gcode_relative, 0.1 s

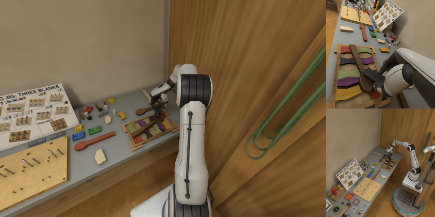R 611 -174 86, -15 11 -98, 59 81 0, 14, tips 22 42 176, 22 93 177, 9 64 89, -14 60 80, -31 59 72. Base. Camera 16 114 672, 66 -36 -66, -48 -88 0

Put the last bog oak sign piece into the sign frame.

G91 G1 X-15.1 Y-9.6 Z-0.1 A-0.4 B0.1 C7.8 S0.0
